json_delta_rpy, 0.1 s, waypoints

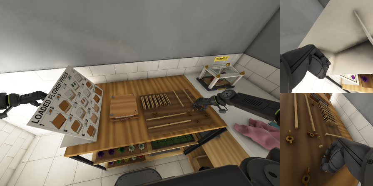R 442 -484 834, 0 0 -100, 70 71 0, 6, tips 15 24 91, 16 48 92, 6 37 56, -8 35 50, -18 34 46. L 548 432 969, 20 -34 -92, -46 80 -39, 0, tips 17 -37 68, 15 -40 104, 5 -37 63, -9 -34 56, -19 -33 51. Base. Head -10 46. Camera 133 -14 1396, 69 -12 -72, -17 -99 0

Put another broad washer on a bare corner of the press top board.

{"right": {"position": {"x": 1.2, "y": 3.9, "z": 11.8}, "rotation": {"roll": -0.4, "pitch": 0.5, "yaw": 0.5}, "grip": 0.03, "thumb": {"thumb_x": -0.4, "thumb_y": 0.7, "thumb_z": -0.9}, "index": {"index_x": 0.7, "index_y": -4.1, "index_z": -2.1}, "middle": {"middle_x": 0.0, "middle_y": 0.0, "middle_z": 0.3}, "ring": {"ring_x": 0.1, "ring_y": -0.1, "ring_z": 0.3}, "little": {"little_x": 0.3, "little_y": -0.1, "little_z": 0.0}}, "left": {"position": {"x": -0.2, "y": 0.5, "z": 0.0}, "rotation": {"roll": 0.1, "pitch": 0.5, "yaw": 0.0}, "grip": 0.01, "thumb": {"thumb_x": 0.0, "thumb_y": -0.1, "thumb_z": 0.1}, "index": {"index_x": -0.1, "index_y": 0.1, "index_z": 0.6}, "middle": {"middle_x": 0.0, "middle_y": 0.0, "middle_z": -0.1}, "ring": {"ring_x": 0.0, "ring_y": 0.0, "ring_z": -0.1}, "little": {"little_x": -0.6, "little_y": 0.3, "little_z": 0.9}}, "base": {"forward": -0.1, "left": 0.4, "turn_left": 0.0}, "head": {"pan": 0.6, "tilt": 0.0}}
